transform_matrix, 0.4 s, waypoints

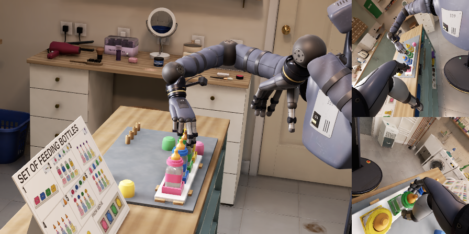R 460 -239 124, 0 0 -100, -10 99 -1, 55, tips 15 12 124, 24 82 125, 6 81 125, -10 40 66, -21 39 60. L 370 199 342, 0 0 -100, -9 100 0, 96, tips 15 12 123, 21 -106 124, 4 -106 125, -13 -107 122, -28 -104 102. Camera 1022 1429 784, -29 -91 -32, -96 28 7
right matrix: -0.995 -0.102 0.003 0.460 -0.102 0.995 -0.005 -0.239 -0.002 -0.005 -1.000 0.124; gripper: 0.055; thumb: 0.015 0.012 0.124; index: 0.024 0.082 0.125; middle: 0.006 0.081 0.125; ring: -0.010 0.040 0.066; little: -0.021 0.039 0.060
left matrix: -0.996 -0.088 0.005 0.370 -0.088 0.996 -0.002 0.199 -0.004 -0.002 -1.000 0.342; gripper: 0.096; thumb: 0.015 0.012 0.123; index: 0.021 -0.106 0.124; middle: 0.004 -0.106 0.125; ring: -0.013 -0.107 0.122; little: -0.028 -0.104 0.102

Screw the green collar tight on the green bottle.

right matrix: -0.592 -0.806 0.001 0.461 -0.806 0.592 -0.006 -0.238 0.004 -0.004 -1.000 0.124; ring: -0.010 0.039 0.066
left matrix: -0.996 -0.088 0.004 0.371 -0.089 0.996 -0.003 0.200 -0.003 -0.003 -1.000 0.342
